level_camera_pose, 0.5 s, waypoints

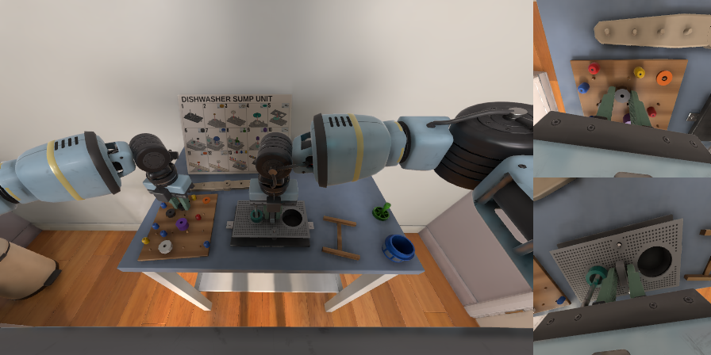R 16 428 271, 0 100 0, 100 0 -1, 19. L -268 463 326, 0 100 0, 99 0 -17, 25. Base. Head 0 46. Camera 490, 0 72 69, 100 0 0
R504607318500600500600500499019 L433616332500600500599500483025 B500500500 E500500

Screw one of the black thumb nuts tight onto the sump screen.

R513598316499600500600501497058 L444607331500600500600500497022
